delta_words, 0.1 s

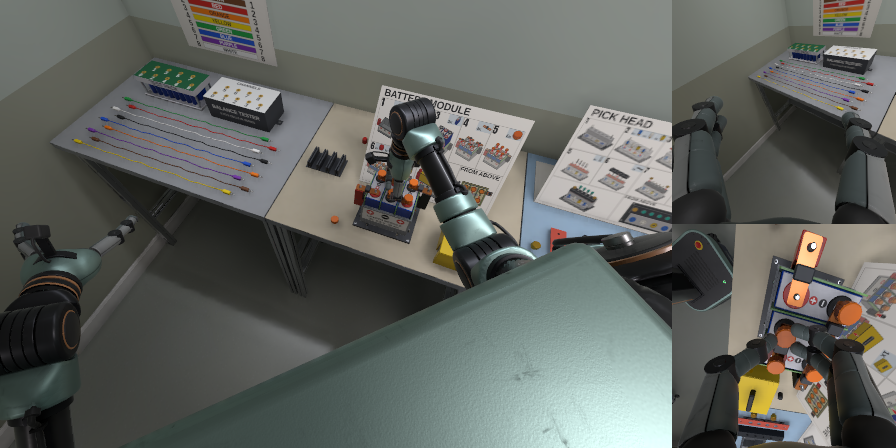R 152 638 487, 0 100 0, 5 0 100, 14, tips 0 -16 145, 12 16 146, -12 14 146. L -446 452 263, -40 37 84, 91 25 32, 126, tips 0 75 145, 12 -74 147, -12 -74 147. Base. Camera 801, 0 86 52, 100 0 0

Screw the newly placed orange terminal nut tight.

R left 1 away 1 cw 30 close 13t500510496i500494498m500493497 L right 0 B500500500
